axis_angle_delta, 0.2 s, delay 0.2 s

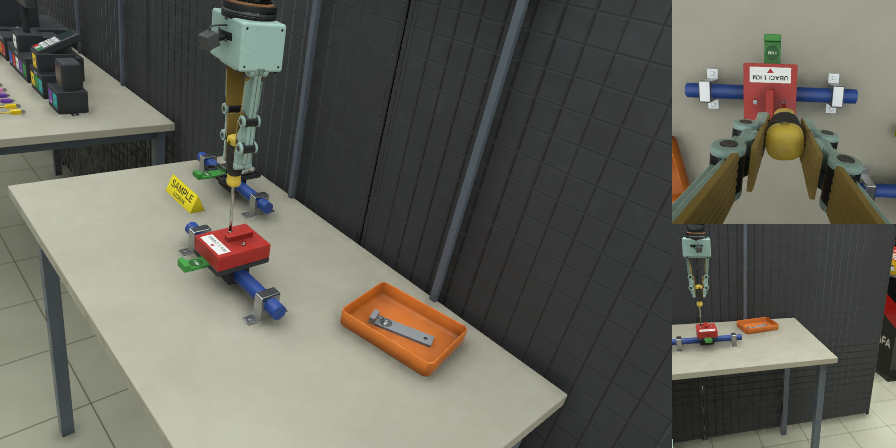R 931 -163 268, 0 0 -100, -3 100 0, 32. Base. Camera 526 -1027 651, 54 70 -47, 83 -53 16

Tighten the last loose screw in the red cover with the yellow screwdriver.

position: -0.1 0.0 0.5; rotation: 0.00 -0.03 1.00 5.0; gripper: 2.3
base: 0.0 0.0 0.0
